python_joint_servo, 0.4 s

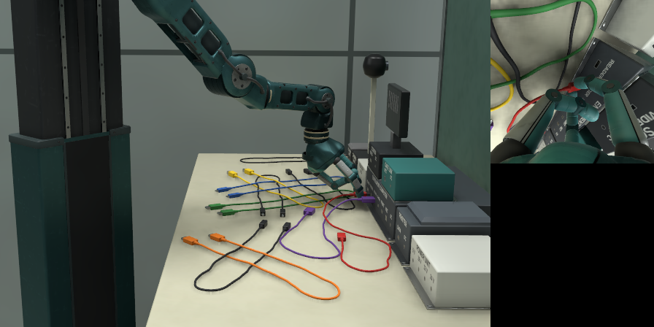R joints -79 37 45 0 -81 46, 254 530 29, 54 36 -76, 65 40 65, 25, tips 0 30 106, 10 6 148, -17 10 153. Torso joints 791. Base. Camera 1123 -859 480, -64 73 -23, 75 66 1
arm.servo_j([-1.373, 0.639, 0.790, 0.007, -1.414, 0.806])
arm.gripper.move(0.025)
arm.move_thumb(0.000, 0.030, 0.106)
arm.move_index(0.010, 0.006, 0.148)
arm.move_middle(-0.017, 0.010, 0.153)
torso.move(0.791)
base.move(0.000, 0.000, 0.000)

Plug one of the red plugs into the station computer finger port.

arm.servo_j([-1.358, 0.694, 0.681, 0.010, -1.361, 0.790])
arm.gripper.move(0.010)
arm.move_thumb(0.000, 0.030, 0.107)
arm.move_index(-0.003, -0.002, 0.139)
arm.move_middle(-0.002, 0.001, 0.146)
